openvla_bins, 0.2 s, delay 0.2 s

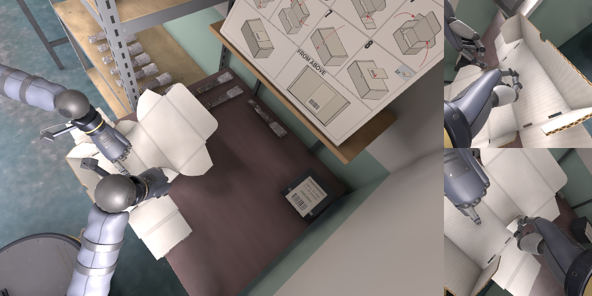R -206 126 673, -24 57 78, 53 -60 60, 0, tips 33 78 94, 29 111 121, 5 40 64, -10 37 59, -22 38 54. L -329 28 764, -9 27 96, -68 -72 14, 0, tips 33 -78 94, 30 -111 121, 5 -40 64, -10 -38 59, -22 -38 55. Base. Camera 1528, 13 -46 -88

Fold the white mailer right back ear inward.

141 135 111 132 120 141 1 128 128 128 128 127 128 128 128 128 128 128 128 128 128 128 128 128 126 135 137 125 0 128 128 128 128 127 128 128 128 128 128 128 128 128 128 128 128 128 128
